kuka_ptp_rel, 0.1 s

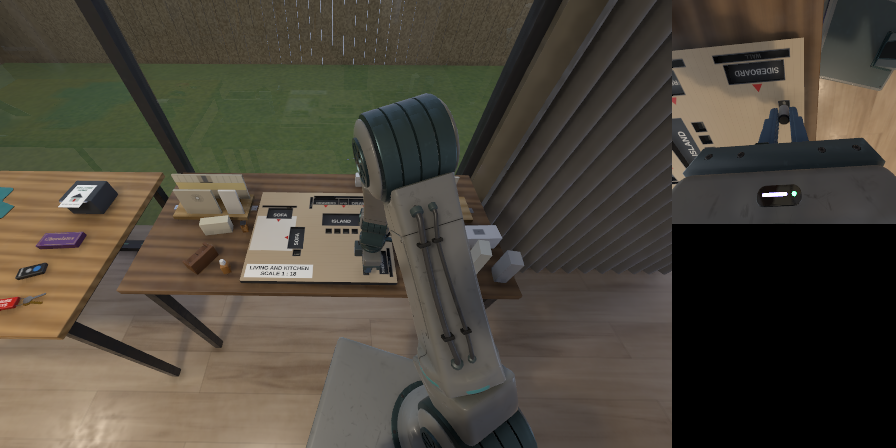R joints -45 38 -17 124 29 22 76, 417 203 62, 0 0 -100, -96 -29 0, 15. Torso joints 551. Base. Camera -4 173 777, 60 19 -78, 30 -95 0

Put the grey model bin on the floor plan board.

PTP_REL {A1 -0.06, A2 -0.04, A3 -0.03, A4 0.02, A5 -0.01, A6 0.01, A7 0.05}
GRIP(8.8)
